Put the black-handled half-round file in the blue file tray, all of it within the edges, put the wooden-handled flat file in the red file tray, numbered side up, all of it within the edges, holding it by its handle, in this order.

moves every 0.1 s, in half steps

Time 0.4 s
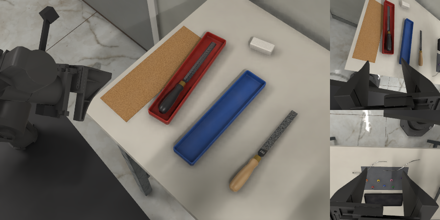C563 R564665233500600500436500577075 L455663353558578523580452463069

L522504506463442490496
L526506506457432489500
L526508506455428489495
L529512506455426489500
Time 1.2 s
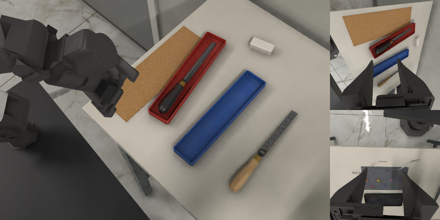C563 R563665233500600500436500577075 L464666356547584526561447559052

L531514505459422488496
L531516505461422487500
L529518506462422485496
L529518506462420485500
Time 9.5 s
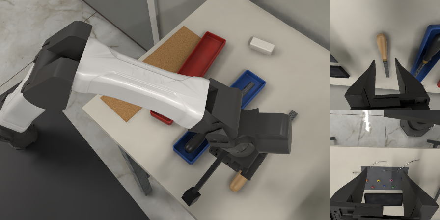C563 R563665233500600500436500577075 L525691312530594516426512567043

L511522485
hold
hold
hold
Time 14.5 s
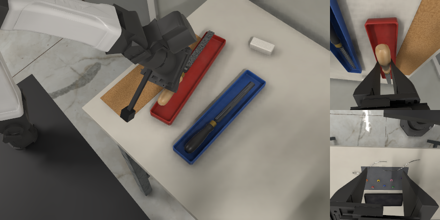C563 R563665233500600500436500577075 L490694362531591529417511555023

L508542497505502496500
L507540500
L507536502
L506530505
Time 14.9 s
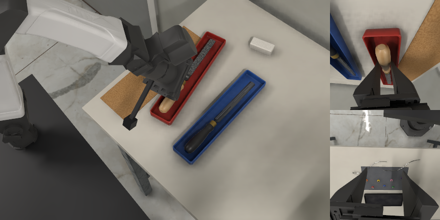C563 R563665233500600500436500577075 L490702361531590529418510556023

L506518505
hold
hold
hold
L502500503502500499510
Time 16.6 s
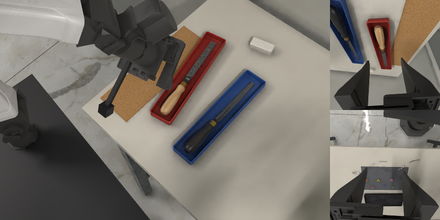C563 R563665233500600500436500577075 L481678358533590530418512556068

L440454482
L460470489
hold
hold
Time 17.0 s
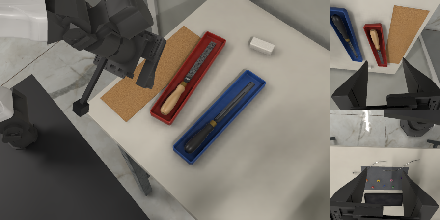C563 R563665233500600500436500577075 L473672356532590530418511556074

L497500500
hold
hold
hold
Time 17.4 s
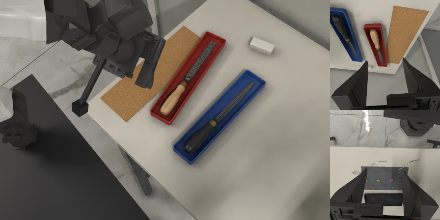C563 R563665233500600500436500577075 L472672356532590530418511556074

hold
hold
hold
hold
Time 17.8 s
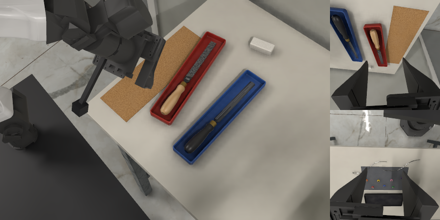C563 R563665233500600500436500577075 L472672356532590530418511556074

done
